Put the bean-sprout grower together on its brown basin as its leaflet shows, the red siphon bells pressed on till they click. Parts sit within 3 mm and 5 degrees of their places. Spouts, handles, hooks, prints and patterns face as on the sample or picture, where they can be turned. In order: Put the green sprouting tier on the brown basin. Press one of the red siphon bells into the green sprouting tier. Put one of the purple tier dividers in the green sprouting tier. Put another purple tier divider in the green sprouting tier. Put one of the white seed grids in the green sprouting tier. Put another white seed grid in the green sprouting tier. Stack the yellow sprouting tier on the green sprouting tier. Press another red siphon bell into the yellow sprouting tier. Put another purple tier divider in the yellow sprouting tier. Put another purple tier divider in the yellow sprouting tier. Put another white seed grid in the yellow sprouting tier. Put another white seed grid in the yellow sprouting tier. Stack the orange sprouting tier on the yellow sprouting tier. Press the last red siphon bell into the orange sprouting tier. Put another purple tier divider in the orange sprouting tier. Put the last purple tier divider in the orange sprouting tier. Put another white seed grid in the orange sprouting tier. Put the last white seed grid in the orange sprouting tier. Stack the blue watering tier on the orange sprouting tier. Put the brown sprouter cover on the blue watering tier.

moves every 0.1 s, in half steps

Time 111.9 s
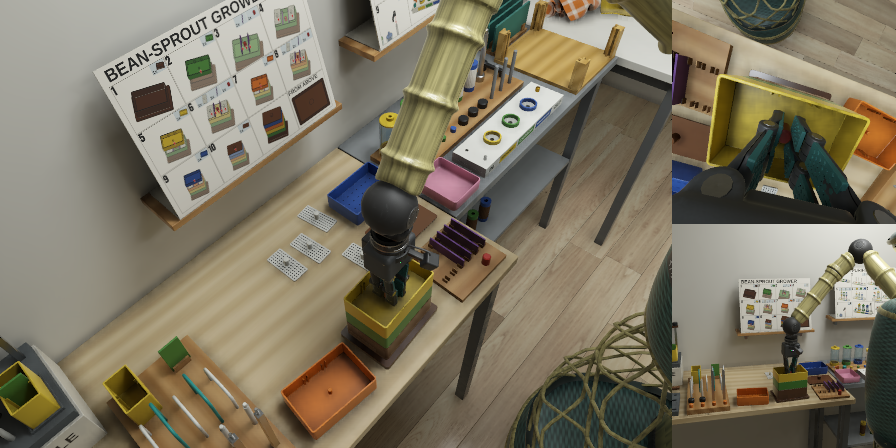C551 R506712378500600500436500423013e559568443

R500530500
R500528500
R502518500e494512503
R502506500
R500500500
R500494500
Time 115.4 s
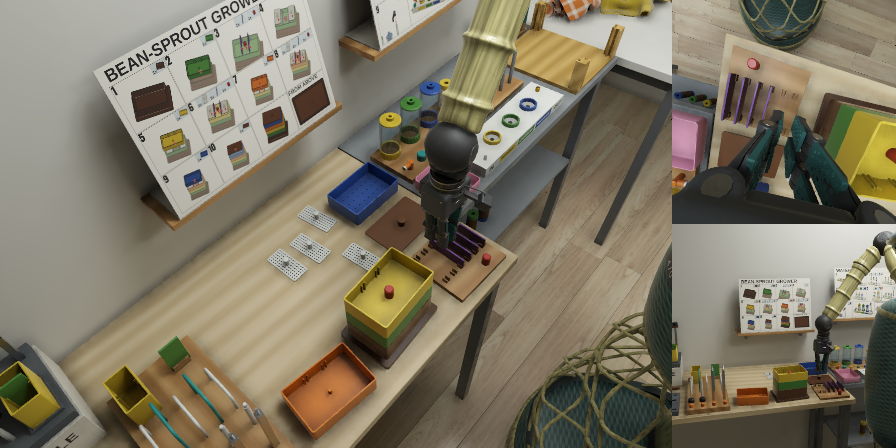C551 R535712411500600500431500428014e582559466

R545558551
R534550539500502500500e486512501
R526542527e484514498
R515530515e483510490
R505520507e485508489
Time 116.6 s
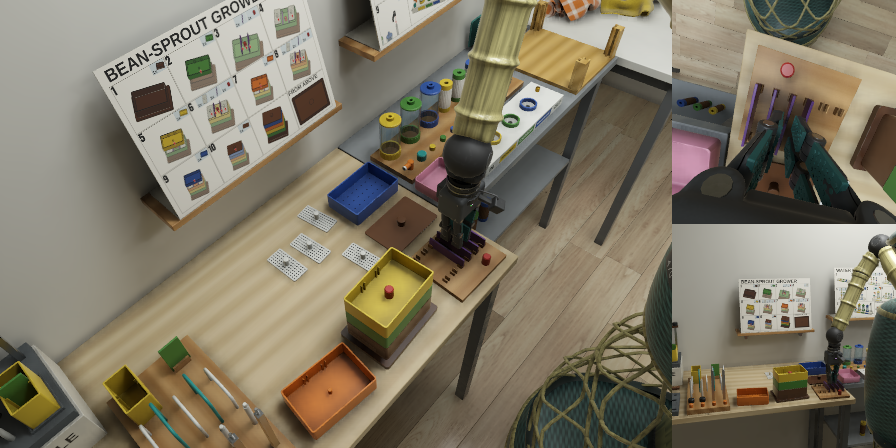C551 R544727421500600500430500429014e577562464

R500508498
R498516498
R498520500
R500518500
R500512500
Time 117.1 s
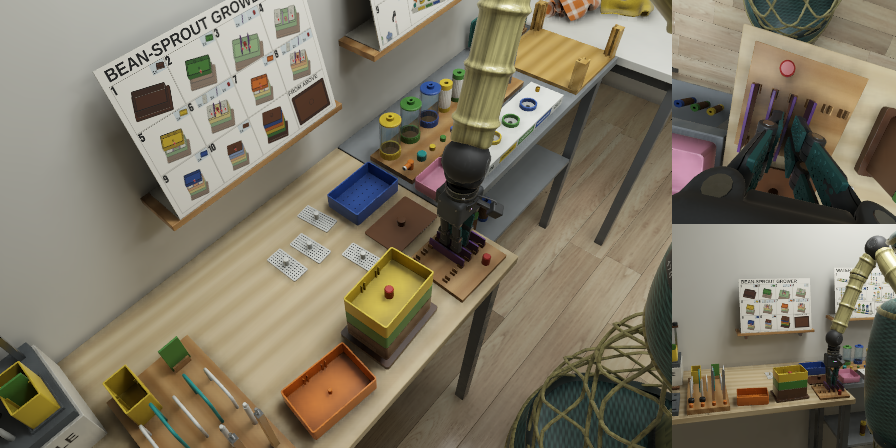C551 R543731421500600500430500429014e573564461

R500506498
hold
R500500500
hold
R500500500500500500486
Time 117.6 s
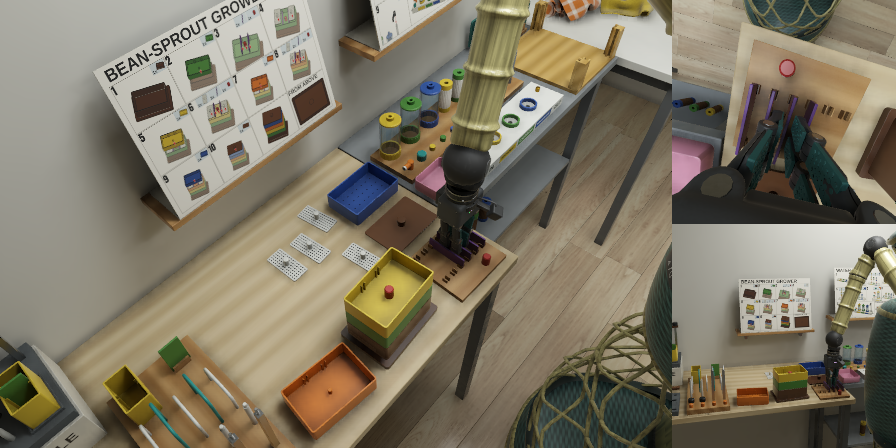C551 R543731421500600500429500429014e572564461

hold
hold
hold
R500494500
R500484500e515494513
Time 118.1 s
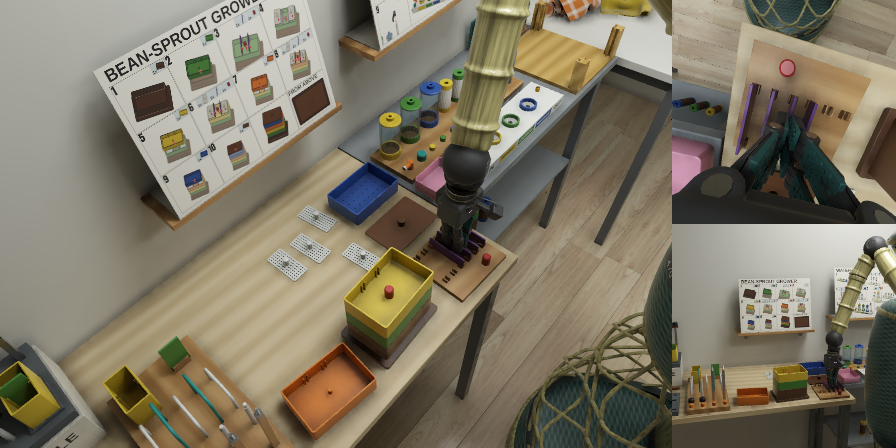C551 R543731421500600500430500429003e573564461

R500474498e524490520
R500464498e532484523
R493452491e538482524
R480444476e532484519
R466440461500498498500e523490512
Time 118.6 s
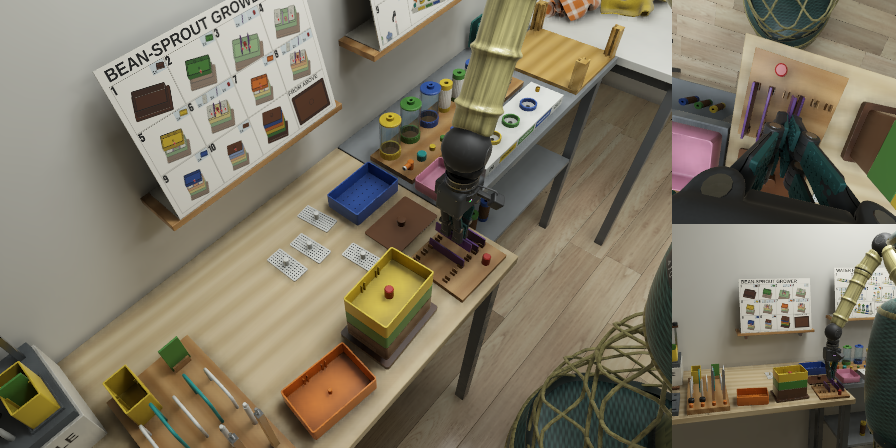C551 R542720418500600500430500429003e581560466

R453434447e516492505
R448432439498498498500
R446430439496496498500
R444434436496496498500e493500493
R440442432496496498500e481504484
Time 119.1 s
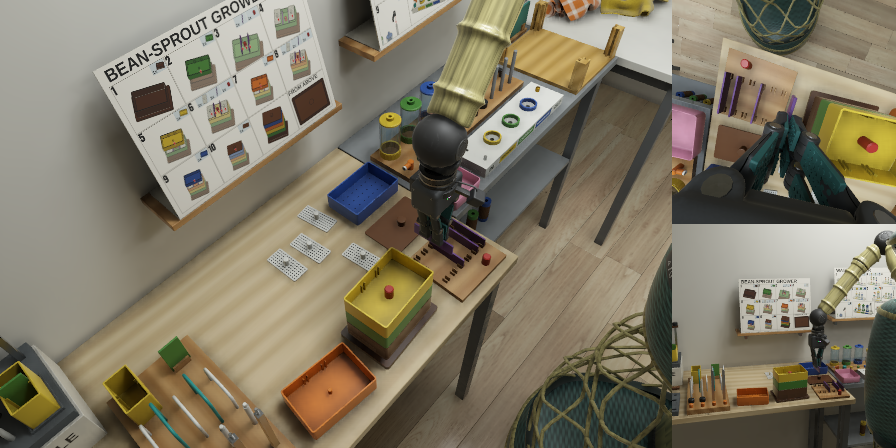C551 R527701403503600499432501427003e582558465

R437454428496496498500e468510473
R435466424496496498500e457516466
R433478423496494498500e450522459
R435492426e446526455
R442502434498496500500e450528457
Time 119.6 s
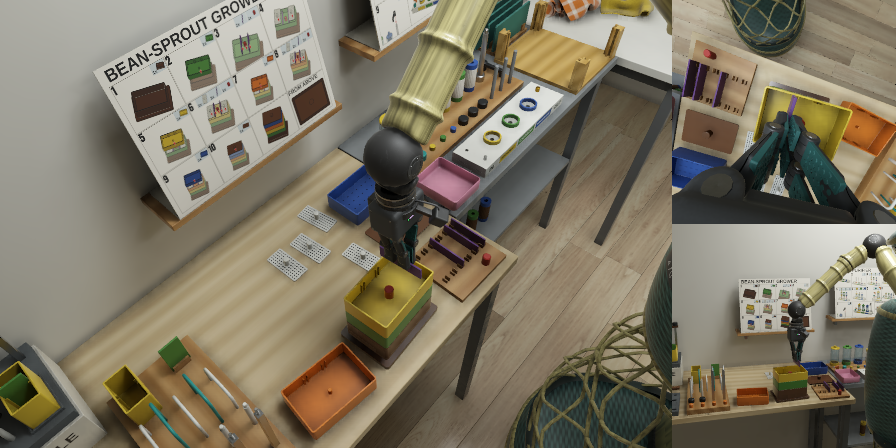C551 R510693382506600496435501424003e570563455

R455510448498498500500e457524462
R469514465e468520473
R486518483
R496514496
R500508500
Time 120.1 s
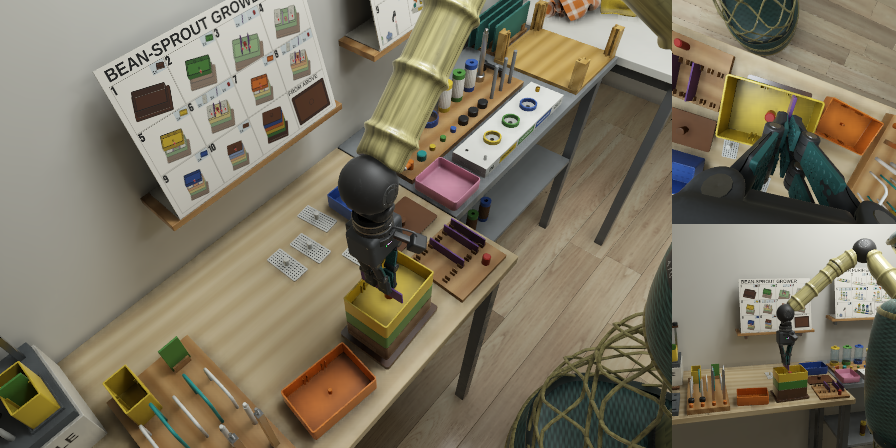C551 R502697374506600496436501423003e563567448

hold
hold
hold
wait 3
R502504500
R502508500500498500500
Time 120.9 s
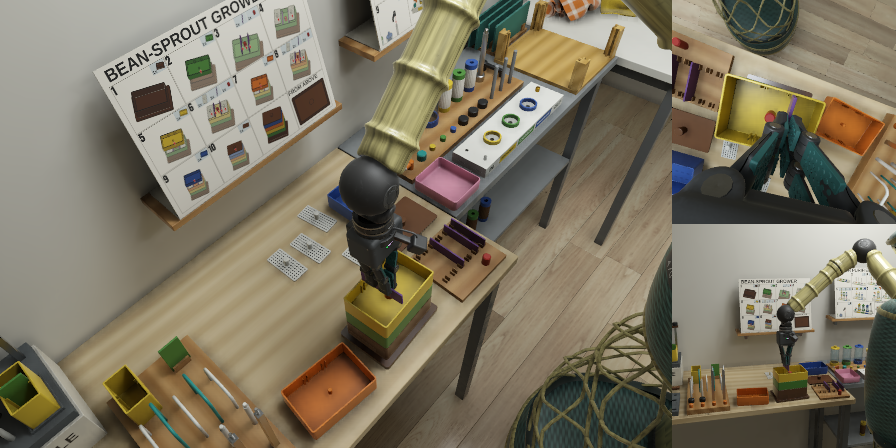C551 R502698374506600496436500423003e563567448

R500510500
R500508502
R498506502
R498506502
R498508500
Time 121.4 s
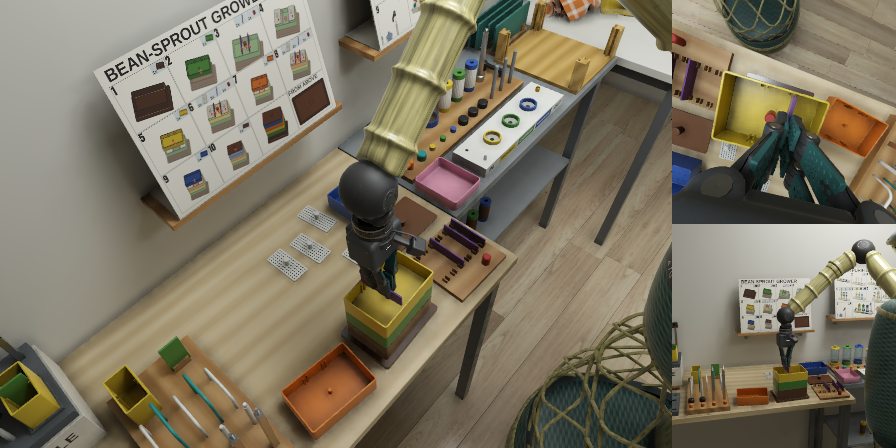C551 R502700375506600496436500423003e562568448

R500512498502500502500
R502516496505500507500
R504518496509500509500
R504520496507500507500
R504520496e493504489
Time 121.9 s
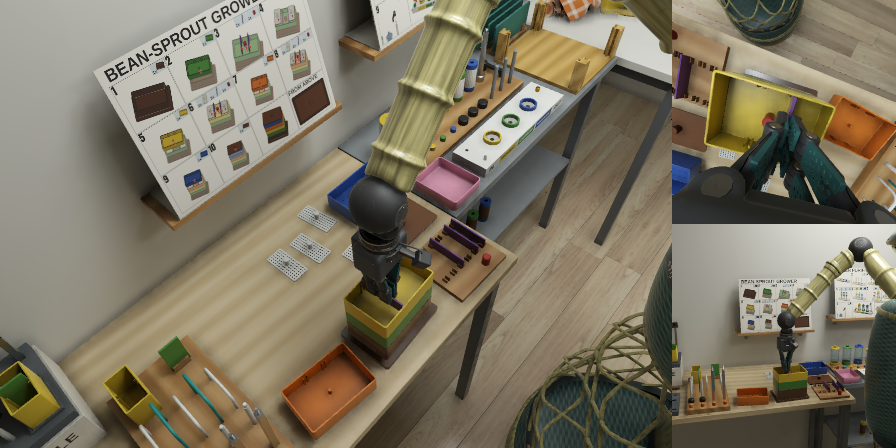C551 R503705374501600501436501423003e561566441

R502518500
R500514502498500500510
R500508500500500500508
R502502498500500500500
hold
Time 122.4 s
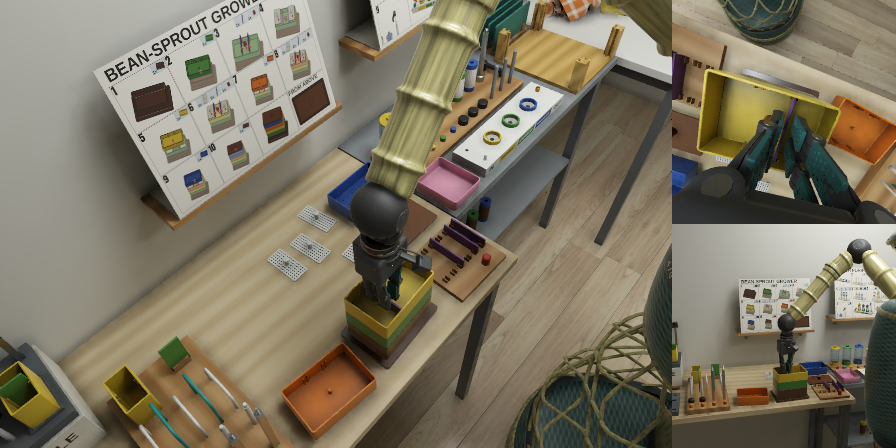C551 R503707374501600500436501423014e559568441

hold
hold
hold
hold
R500488500
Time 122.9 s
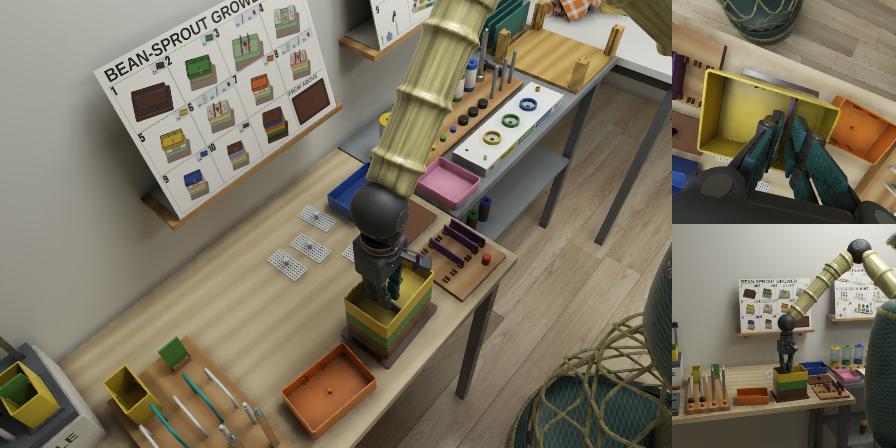C551 R503707374501600500436501423014e559568441

R500476502
R507464509
R518462518
R534474539500502500500e537476538
R551488559500504500500e543476550
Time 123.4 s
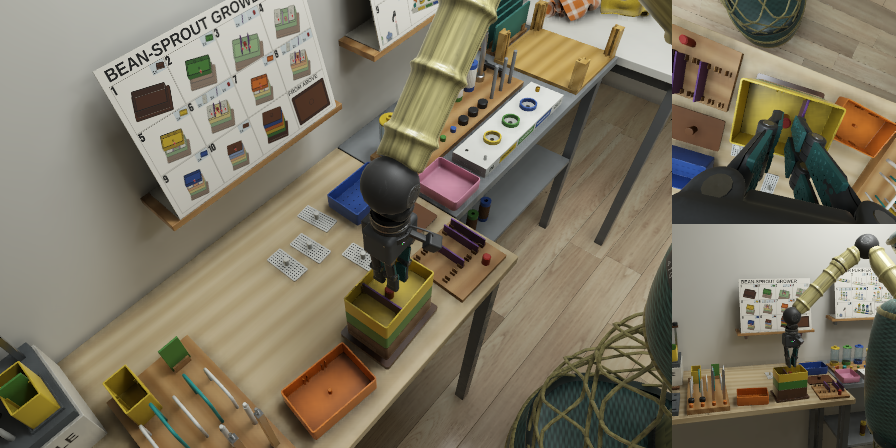C551 R508699380501600500435500424014e566562446

R561502572500504500500e547478553
R567508575500504500500e551480553
R567516575e548484549
R567526575500504498500e540488544
R563536574500506498500e533494537
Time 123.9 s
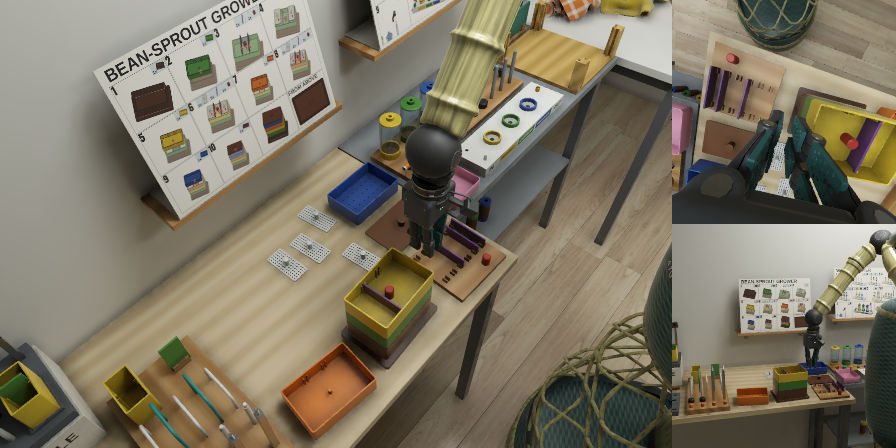C551 R526704401500600499433500426014e579557460

R561544572e525498531
R560550568502504500500e518500524
R558552564502504500500e508502517
R554554561e501504510
R549552557502502500500e498506504
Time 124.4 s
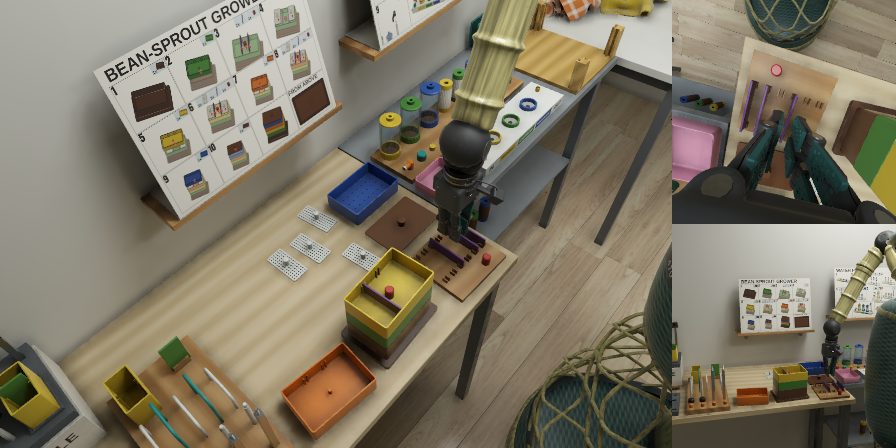C551 R542718419500600499430500428014e583558467

R540544544e492506499
R531538531500502498500e487506493
R516528518e481506488
R505520507e483506488
R502510502502500500500e489504491
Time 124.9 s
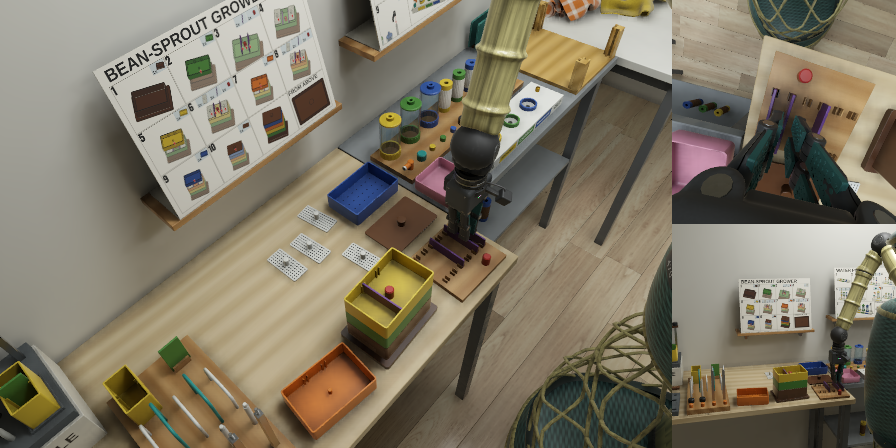C551 R548727425501600499429500429014e580560465

hold
hold
hold
hold
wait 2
R498508498
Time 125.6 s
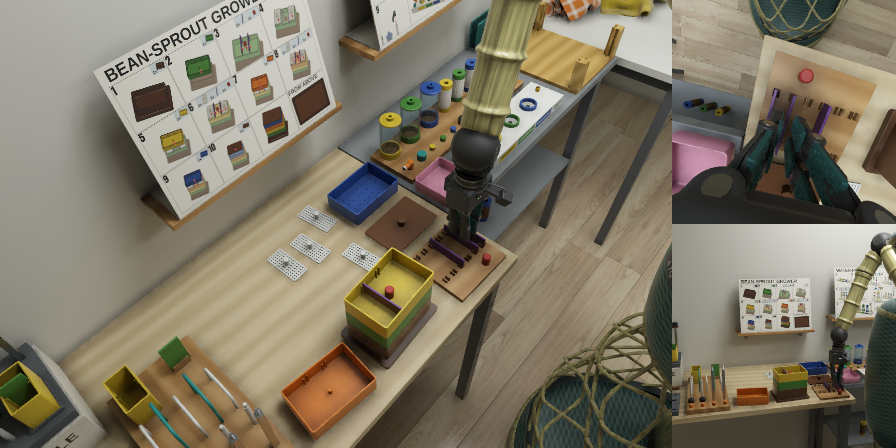C551 R548727425501600500429500429014e579560465

R498518498
R500520498
R500518500
R500512500
R500506500
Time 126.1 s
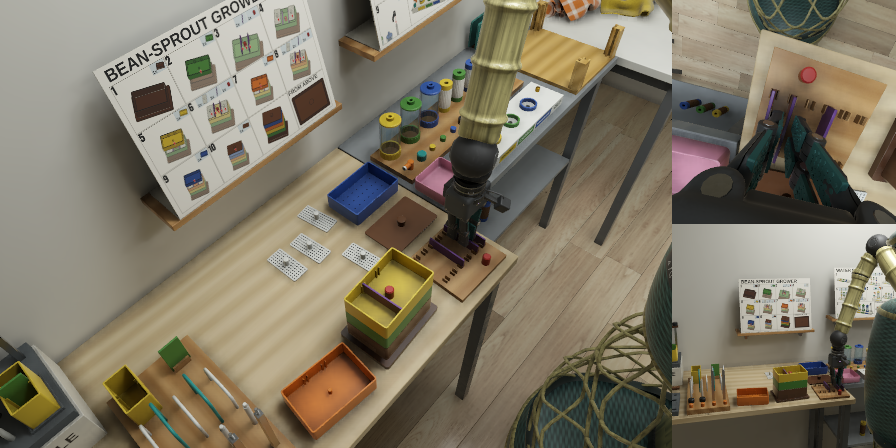C551 R548731425501600500429500429014e575562461

R500502500
hold
hold
R500500500500500500486
hold
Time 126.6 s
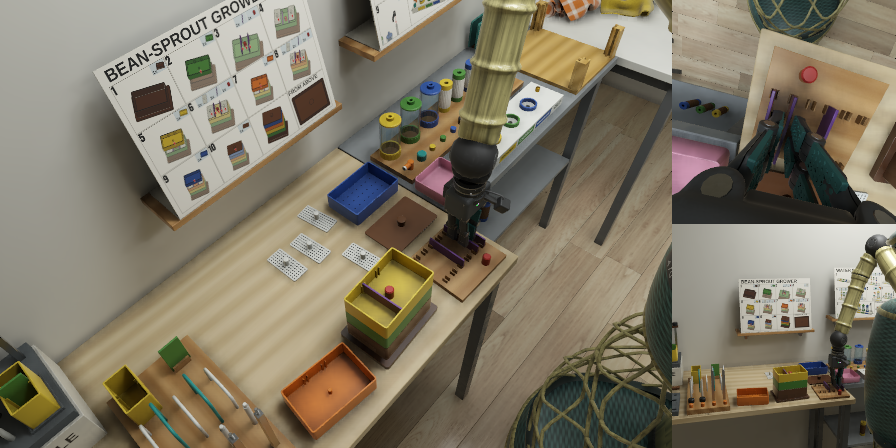C551 R548732425501600500429500429006e574562461

hold
hold
R500498498
R500490498
R500480500
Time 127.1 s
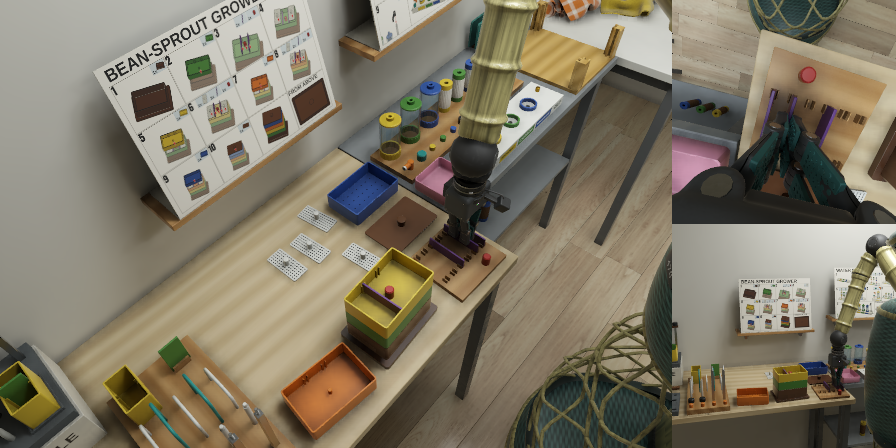C551 R548731425501600500429500429003e575562461

R500470498e530488525
R495462493e535488529
R482454480e534488523
R465446463498498500500
R455442448498496498500
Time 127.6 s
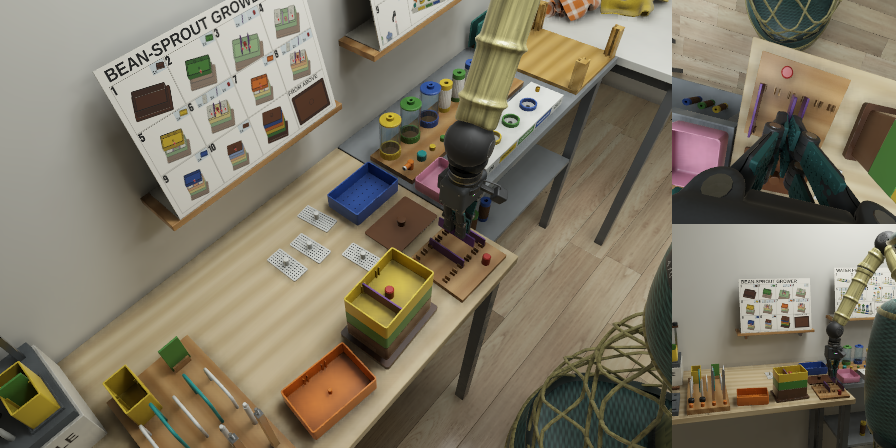C551 R542718419501600499430500428003e583558467

R449438443498496498500e507496507
R447440441498496498500e502500504
R447440441496496498500e498502500
R447442441496496498500e494502495
R446442439496496498500e489502491
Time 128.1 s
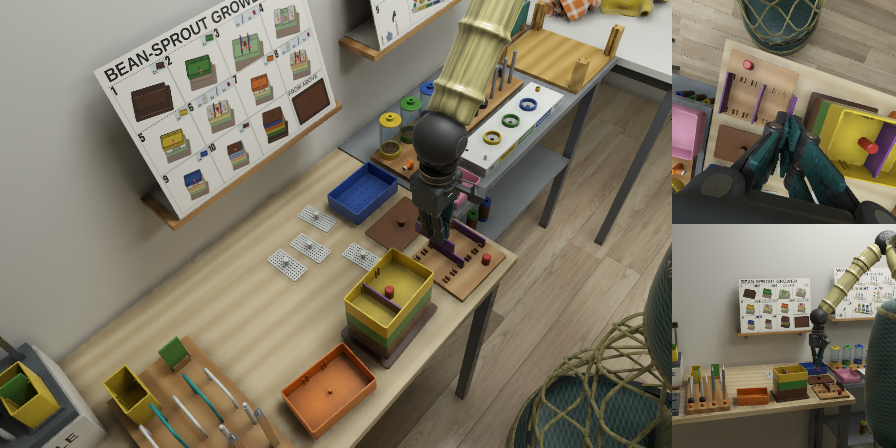C551 R528701403503600498433501426003e584558466

R444450436496496498500e478506482
R440460434498496498500e466510473
R440476434498496498500e459516468
R446490439e457520466
R458502452498498500500e461518470
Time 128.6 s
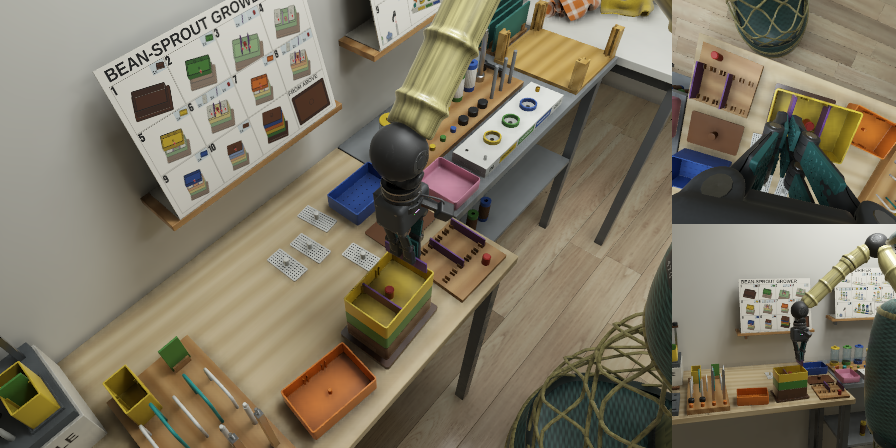C551 R513694386506600497435501424003e574561458

R469510465e468516475
R484516480498498500500e479514486
R495516493
R500510500
hold
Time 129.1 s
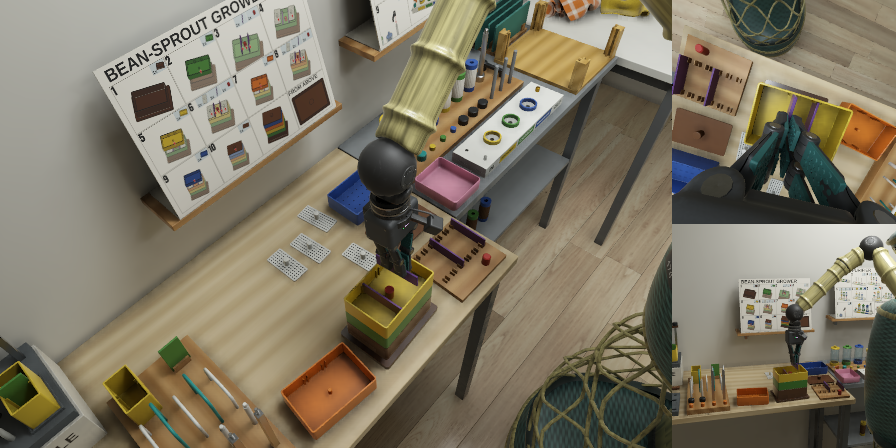C551 R509697383506600496436500423003e569564455

hold
hold
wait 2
R500504498
R500510498
R500512500
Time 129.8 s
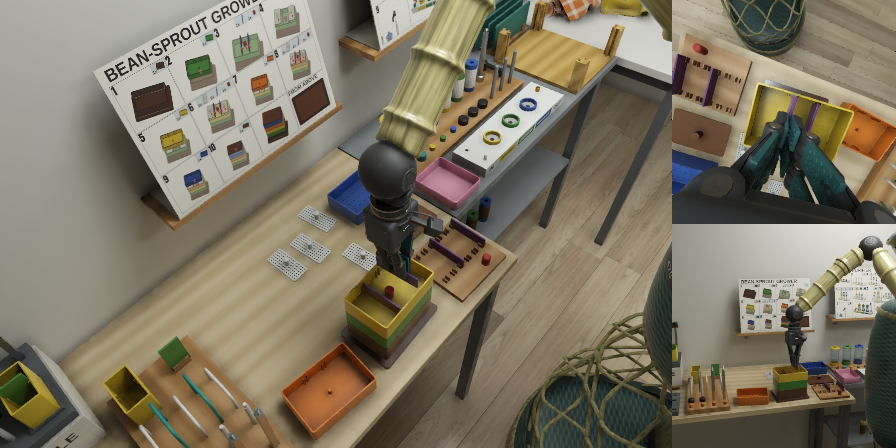C551 R509698382506600496436501423003e568564454

R500510500
R498506502
R498506502
R498508502502500500500
R500510500504500502500
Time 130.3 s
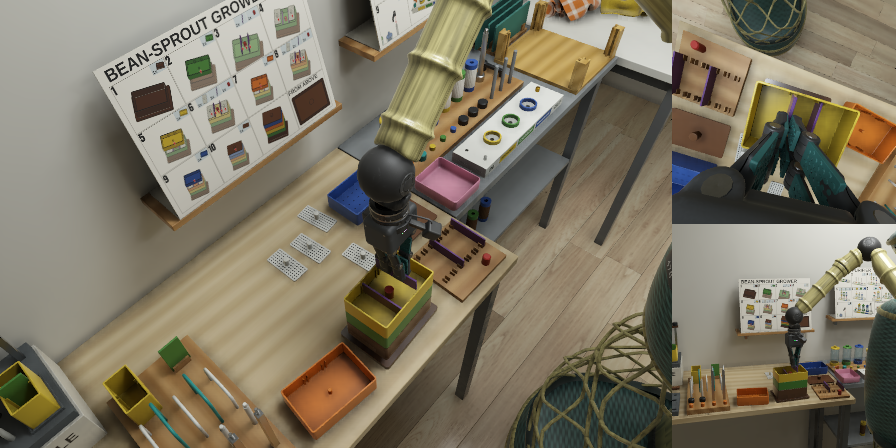C551 R509701383506600496436501423003e567565453

R502514496505500507500
R505518494507500511500
R505522494
R502520498e489504489
R502518500e490510499
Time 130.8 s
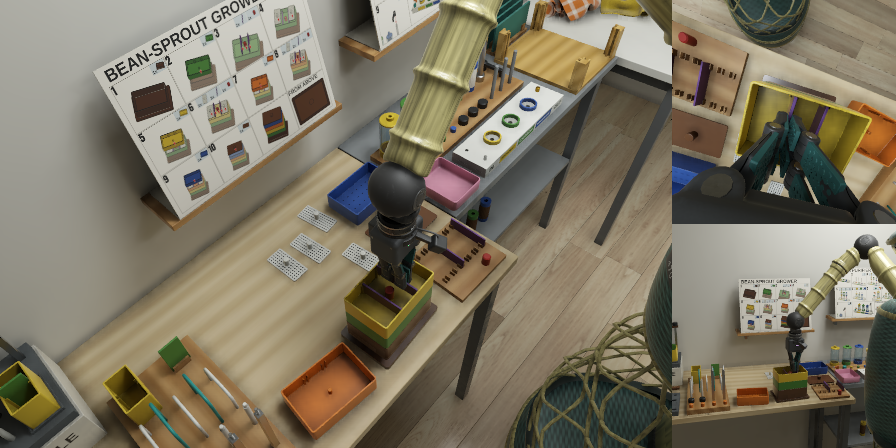C551 R510706382501600500436501423003e565563446

R500514500500500500510e492508499
R500506498500500500508
R500500498
hold
hold
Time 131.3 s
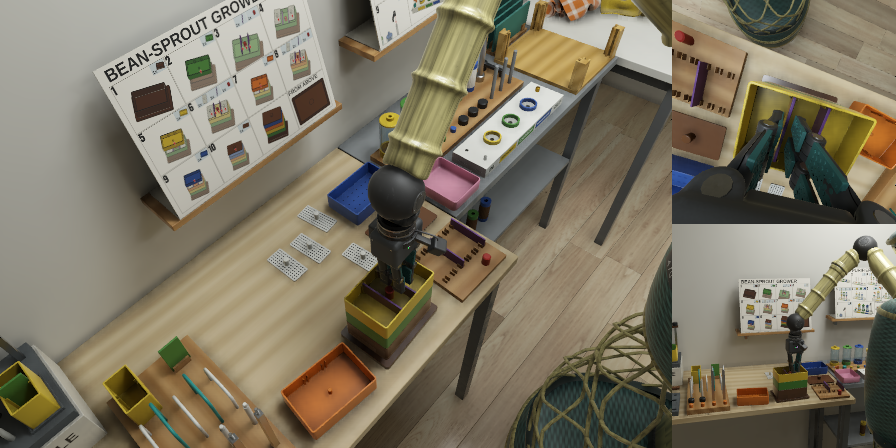C551 R510707382501600500436501423014e564564446

hold
hold
R500490500
R500478502
R497466508
R493462515
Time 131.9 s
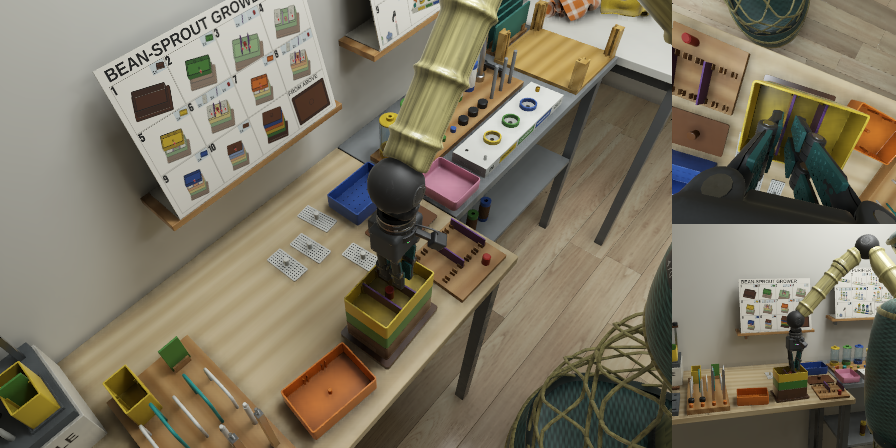C551 R510704383501600500436501423014e567562448

R482472537e519498536
R472486560500500500512e516512548
R465498575e513520553
R464506581500498500500e509524553
R467528571e496530542
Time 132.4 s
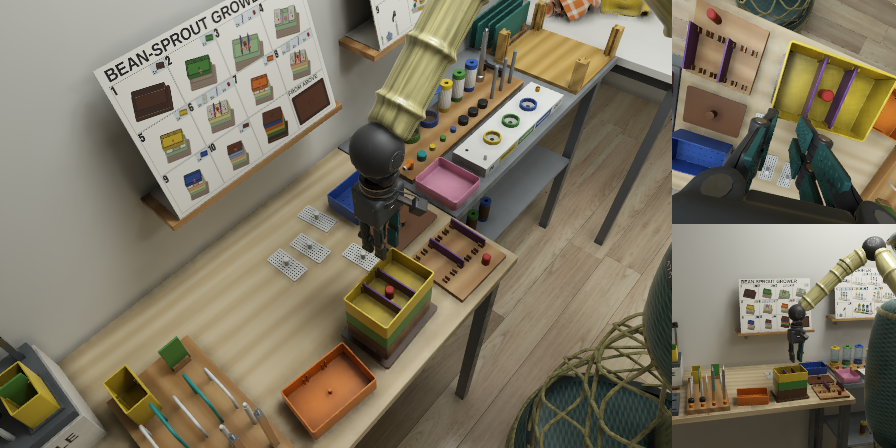C551 R502700399501600499437500423026e571565460

R472554560e481538528
R475572552e472546519
R480580546e470548515
R482578540502498502500e471548511
R484572537
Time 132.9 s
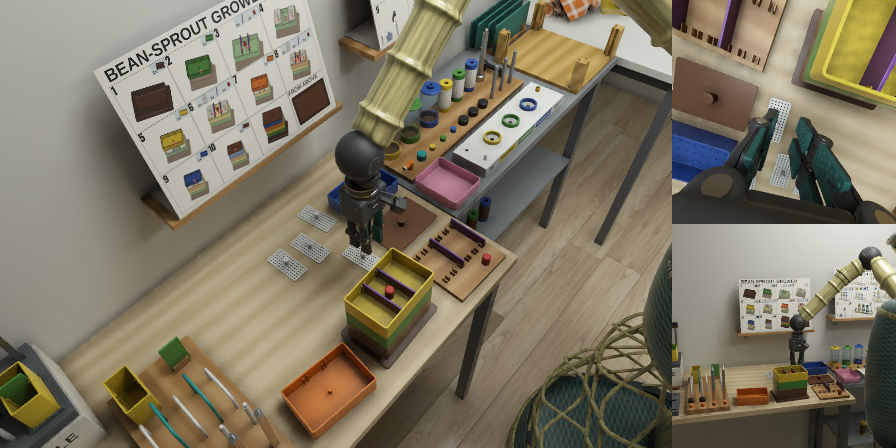C551 R496718413501600500437500422026e564578467

R487558529
R490546519
R495530508
R500520502
R500508500
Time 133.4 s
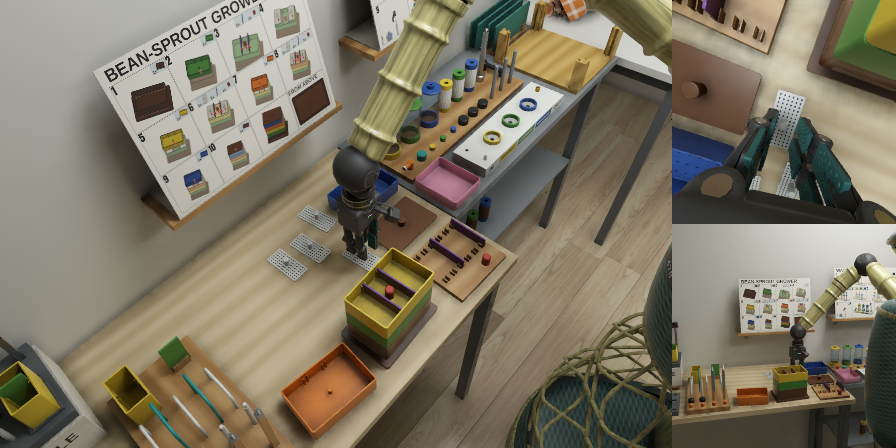C551 R493730418501600500438500422026e560585467

R500502500
hold
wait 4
R500508500
R500518500e493516505
R500522500e491518505
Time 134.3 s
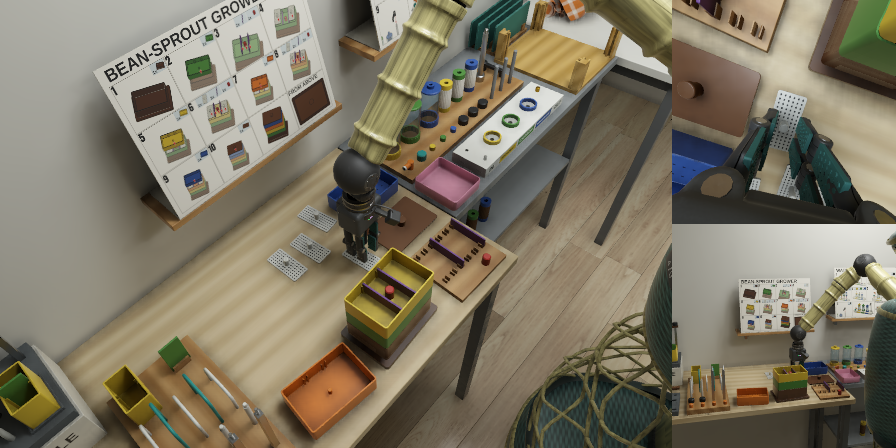C551 R493732418500600500438500422026e559586467

R502522500e490514499
R502514498e492508497
R500506498e496504498
Re498502498
hold
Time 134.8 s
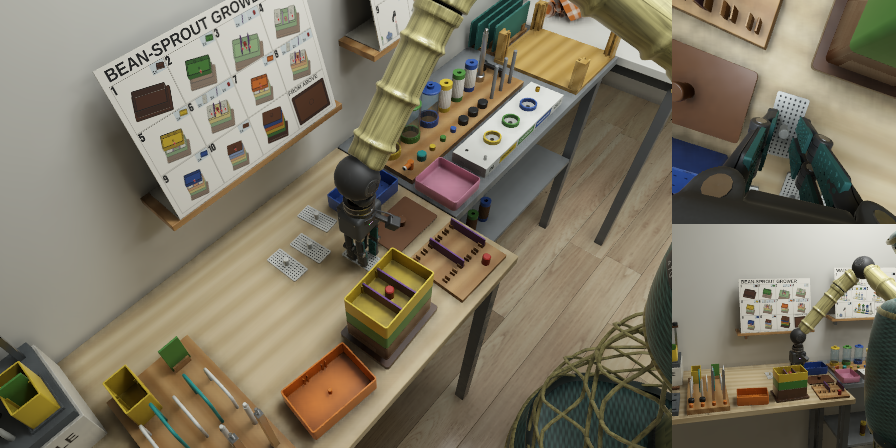C551 R493735418500600500437500422026e557588466

R500500500500500500474
hold
hold
hold
R500498498
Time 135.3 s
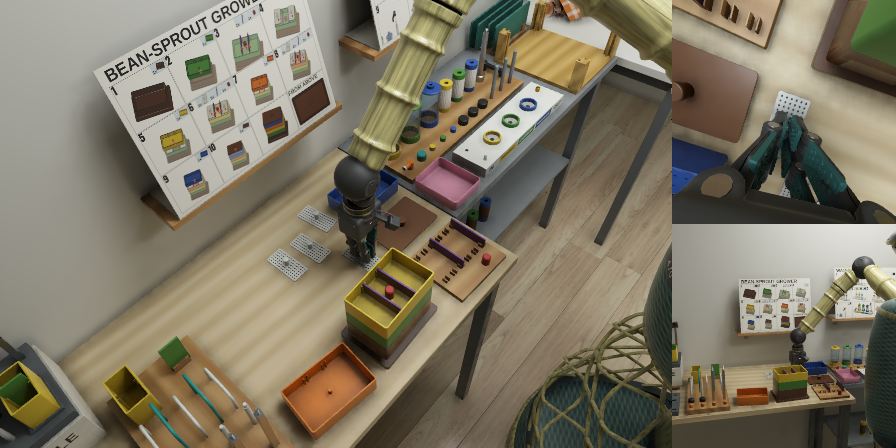C551 R493736418500600500437500422006e557588466

R500486498
R498472496
R495448487
R490426475e522466500
R489412463498500498500
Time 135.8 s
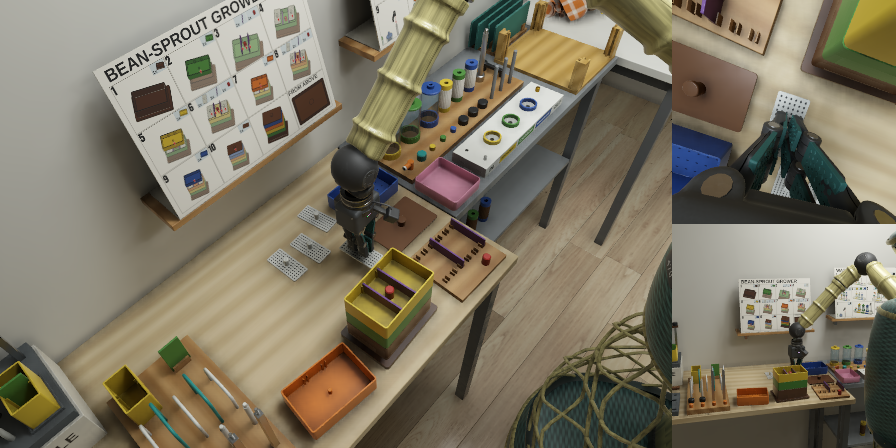C551 R492725415500600500437500422005e561583466

R490406455
R493402451498500498500e524456484
R499404448e523458486
R508416440498502498500e518462480
R515430429498502496500e511466471
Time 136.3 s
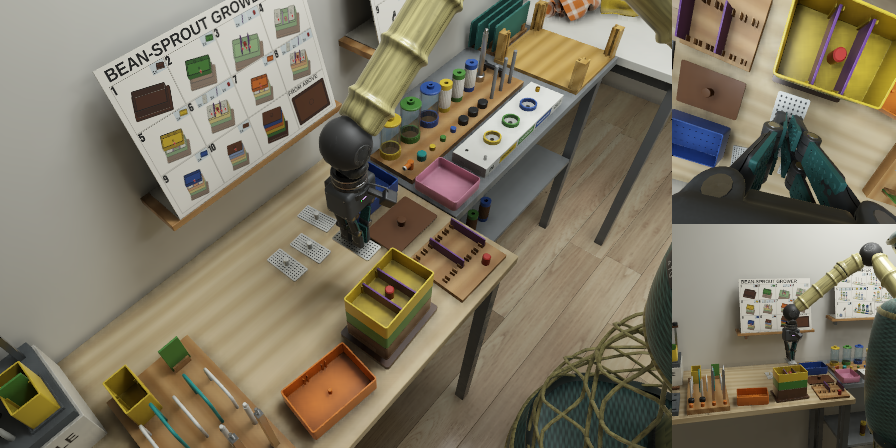C551 R491699402502600499437500422005e567571462

R524458414496502496500e500476462
R531482403496502496500e488482453
R530498400496500496500e479492448
R521504408496500496500e475498447
R511510425e476504456
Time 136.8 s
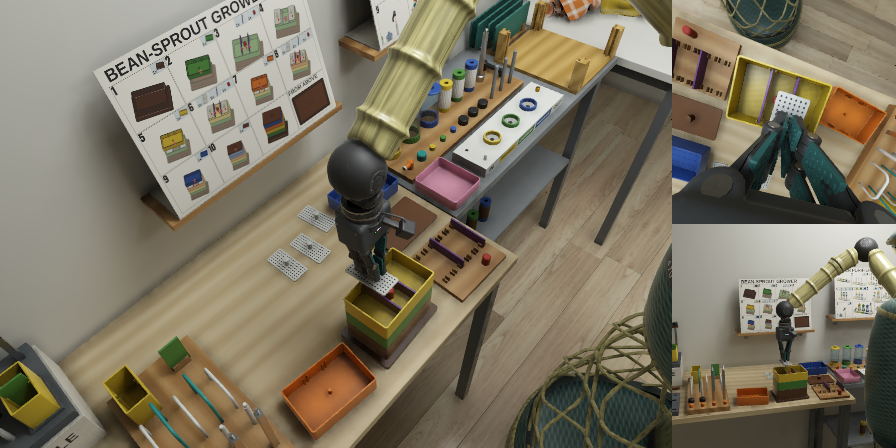C551 R498694377505600496436501423005e564566448

R501514446e477508466
R499516470
R499516488
R500510498
hold
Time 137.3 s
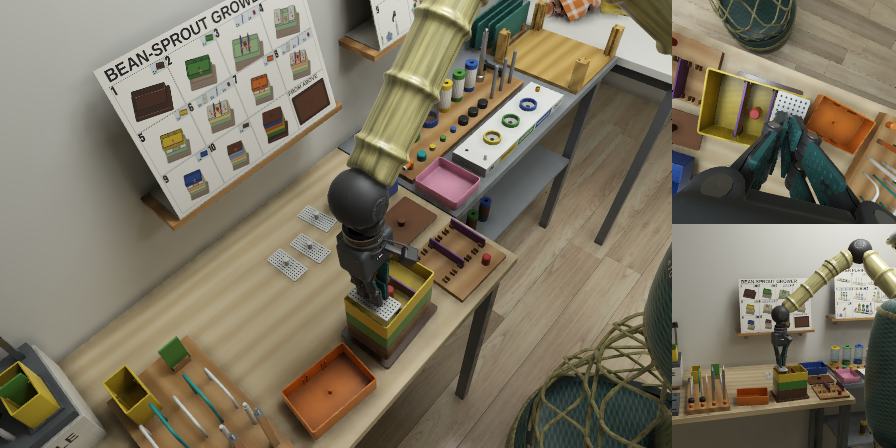C551 R498698369506600496436501423005e559568442

hold
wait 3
R498506500
R498512500500498500500
R500512500
R500510500
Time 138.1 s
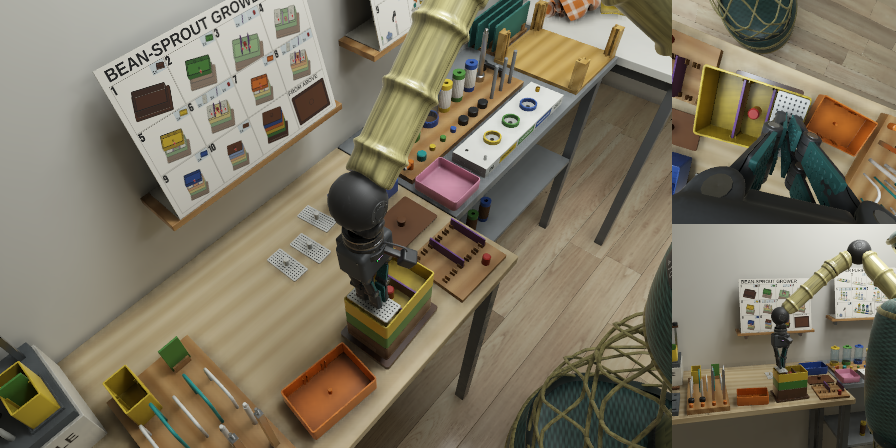C551 R498700369506600496437500422005e559569442

R500506500
R498506500
R498506500502498504500
R500506498505498509500
R503506494507500509500
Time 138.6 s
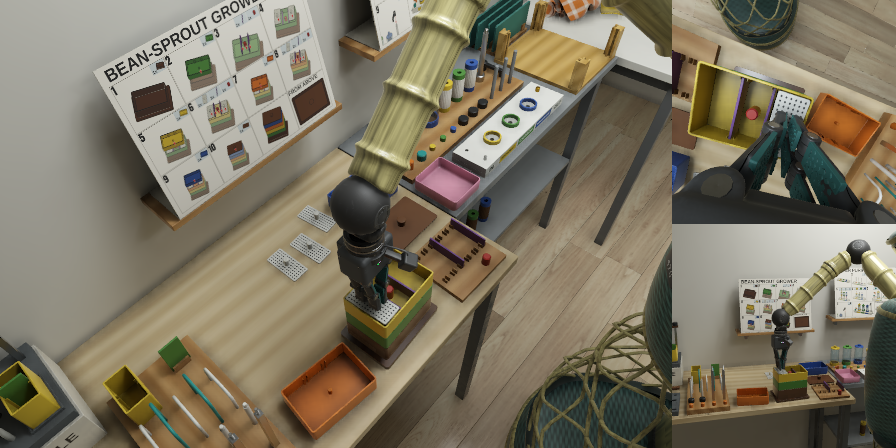C551 R498702369503600497437500422005e558568440

R503508494506500505500
R500510496
R500516500e492510499
R502524500e490514499
R502528500e488514495
